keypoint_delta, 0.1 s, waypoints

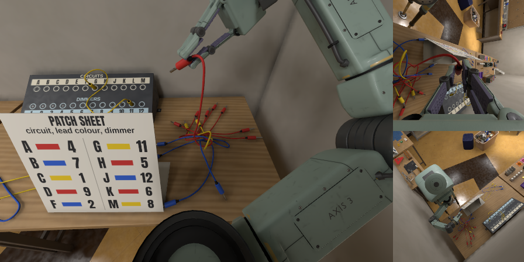R -10 115 312, -71 60 -37, -63 -78 -4, 15. Base. Head -2 47. Camera 1313, 0 73 68, 100 0 0

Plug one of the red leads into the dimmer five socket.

R525465489467457494490475499 B500499500 E500498
